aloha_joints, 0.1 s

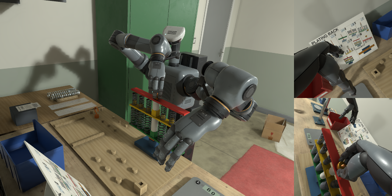R joints 125 30 -72 106 94 -67 65, 377 240 1197, 0 -1 -100, 70 72 0, 21, tips 16 27 123, 25 64 125, 6 66 124, -13 41 58. L joints 36 88 -1 78 98 -85 6, 560 532 1174, 0 -26 -97, -100 1 0, 96, tips 17 13 122, 29 -106 123, 6 -107 125, -18 -107 121. Torso joints 618. Camera 898 809 1486, -59 -72 -38, -79 61 6
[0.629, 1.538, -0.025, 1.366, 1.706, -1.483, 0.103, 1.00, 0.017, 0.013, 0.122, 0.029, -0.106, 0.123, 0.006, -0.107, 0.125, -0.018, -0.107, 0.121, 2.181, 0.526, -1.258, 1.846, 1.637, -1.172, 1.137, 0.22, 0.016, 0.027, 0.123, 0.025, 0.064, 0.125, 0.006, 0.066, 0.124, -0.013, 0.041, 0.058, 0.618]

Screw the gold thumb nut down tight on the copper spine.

[0.633, 1.537, -0.028, 1.364, 1.705, -1.484, 0.103, 1.00, 0.017, 0.013, 0.122, 0.029, -0.106, 0.123, 0.006, -0.107, 0.125, -0.018, -0.107, 0.121, 2.319, 0.451, -1.326, 1.791, 1.660, -1.338, 1.535, 0.07, 0.019, 0.049, 0.117, 0.024, 0.052, 0.121, 0.006, 0.055, 0.120, -0.013, 0.042, 0.056, 0.618]
